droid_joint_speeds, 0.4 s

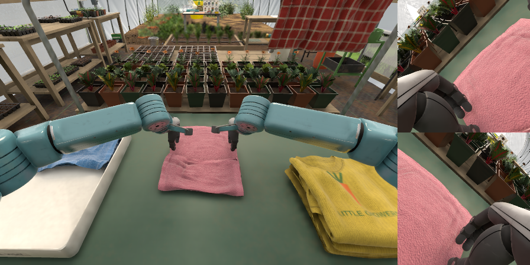R joints 95 29 -88 91 48 -75 72, 638 -120 36, -1 0 -100, 100 -8 -1, 23, tips 15 28 124, 21 66 125, 4 65 125. L joints 92 25 -84 89 47 -73 63, 639 86 37, 0 0 -100, -100 7 0, 22, tips 15 -28 124, 21 -66 125, 4 -65 125. Torso joints 190. Base. Head 0 40. Camera 205 0 452, 77 0 -64, 0 -100 0

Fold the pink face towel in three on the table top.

[0.16, -0.08, 0.01, -0.23, 0.18, 0.03, -0.18, 0.76, 0.000, 0.000, 0.000, 0.000, 0.000, 0.000, 0.000, 0.000, 0.000, 0.13, -0.10, 0.06, -0.24, 0.15, -0.01, -0.19, 0.77, 0.000, 0.000, 0.000, 0.000, 0.000, 0.000, 0.000, 0.000, 0.000, -0.003, 0.000, 0.000, 0.000, 0.00, 0.00]
